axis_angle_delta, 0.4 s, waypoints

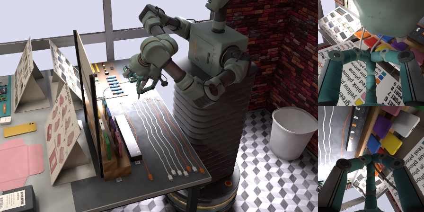R 525 115 301, 45 -17 -88, 83 -28 48, 2, tips 0 -7 146, 8 4 147, -8 4 147. L 570 126 401, 7 -64 -77, -61 58 -54, 0, tips 0 7 133, 7 -4 133, -7 -4 133. Base. Camera 1067 1227 1116, -40 -70 -59, -88 48 3

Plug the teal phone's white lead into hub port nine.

right position: 0.0 0.3 0.2; rotation: 0.99 -0.15 0.00 6.7; gripper: 0.0; thumb: 0.0 0.6 -0.4; index: -1.1 -0.6 -0.7; middle: 1.2 -0.6 -0.6
left position: -0.3 -1.8 -1.1; rotation: -0.01 -0.68 -0.74 0.6; gripper: 0.1; thumb: 0.0 -0.8 -0.5; index: -0.9 0.5 -0.7; middle: 0.9 0.5 -0.7
base: 0.0 -0.1 0.0
